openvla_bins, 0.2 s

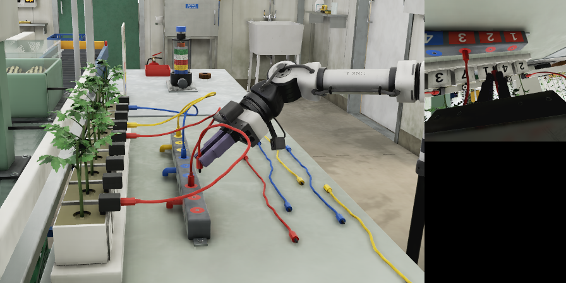R -15 30 991, -72 66 -20, 47 25 -85, 11. Base. Camera 432, 2 -96 -29

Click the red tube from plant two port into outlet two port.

123 143 130 128 128 130 1 128 128 128
